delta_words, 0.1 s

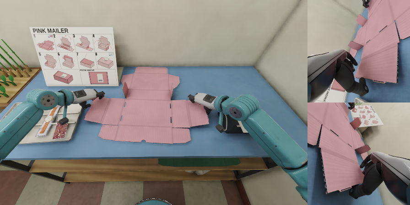R 215 480 380, 9 92 38, -72 -21 66, 29, tips 16 16 107, 16 77 108, 6 44 75. L -291 479 406, -4 92 39, -79 21 -58, 29, tips 16 -16 107, 16 -77 108, 6 -44 74. Base. Head 0 50. Camera 503, 0 76 64, 100 0 0

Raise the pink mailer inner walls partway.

R left 11 up 17 tipnear 1 ccw 2 tipleft 1 open 1t501499499i500499500m500501500 L right 11 up 18 near 1 tipnear 1 cw 2 tipright 1 close 1t500500500i500500500m500499500 B500500500 E500500
